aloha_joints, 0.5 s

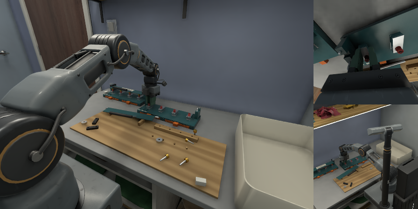R joints -8 60 54 0 66 21, 665 87 52, 0 0 -100, -23 -97 0, 18. Torso joints 438. Base. Camera 11 -287 377, 81 42 -41, 46 -89 1
[-0.143, 1.055, 0.941, -0.004, 1.145, 0.374, 0.19, 0.438, 0.000, 0.000, 0.000]

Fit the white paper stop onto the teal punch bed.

[-0.136, 0.968, 0.970, -0.004, 1.202, 0.349, 0.41, 0.439, 0.000, 0.000, 0.000]
